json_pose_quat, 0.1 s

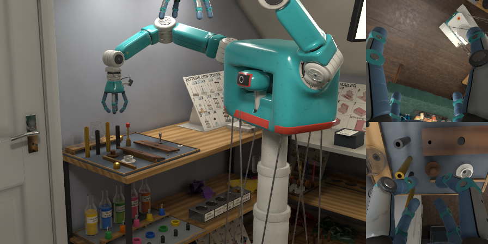R 482 -462 1061, 0 1 -100, 42 91 1, 36, tips 0 -25 123, 25 0 123, 0 25 123, -25 0 123. L 505 240 1464, 0 0 -100, 0 -100 0, 126, tips 0 73 123, 73 0 123, 0 -73 123, -73 0 123. Base. Camera 1112 1434 1493, -43 -87 -24, -89 45 0
{"right": {"position": [0.482, -0.462, 1.061], "rotation": [0.001, 0.214, 0.977, 0.005], "gripper": 0.036, "thumb": [0.000, -0.025, 0.123], "index": [0.025, 0.000, 0.123], "middle": [0.000, 0.025, 0.123], "ring": [-0.025, 0.000, 0.123]}, "left": {"position": [0.505, 0.240, 1.464], "rotation": [0.000, -1.000, 0.000, 0.002], "gripper": 0.126, "thumb": [0.000, 0.073, 0.123], "index": [0.073, 0.000, 0.123], "middle": [0.000, -0.073, 0.123], "ring": [-0.073, 0.000, 0.123]}, "base": [0.000, 0.000, 0.000]}

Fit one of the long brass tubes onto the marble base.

{"right": {"position": [0.494, -0.485, 1.068], "rotation": [0.001, 0.210, 0.978, 0.005], "middle": [0.000, 0.024, 0.123]}, "left": {"position": [0.500, 0.243, 1.466], "rotation": [0.000, -1.000, 0.000, 0.000]}, "base": [-0.001, 0.000, 0.003]}
